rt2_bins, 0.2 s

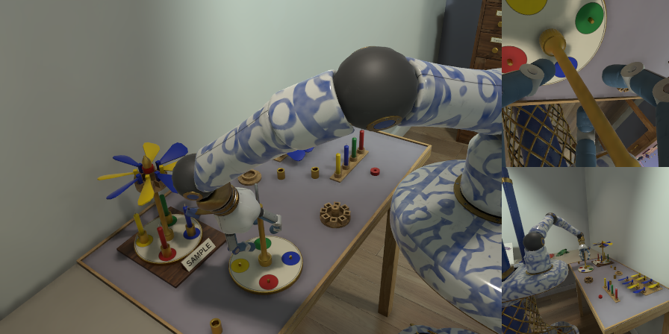R 400 281 105, 3 -50 -86, 5 -86 50, 44, tips 0 -37 148, 23 12 146, -23 14 147. Base. Camera -123 721 761, 62 -52 -59, -69 -71 -10

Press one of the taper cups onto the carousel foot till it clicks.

0 128 127 156 150 130 128 185 128 132 127 128 128 128 128 128 128 128 128 128
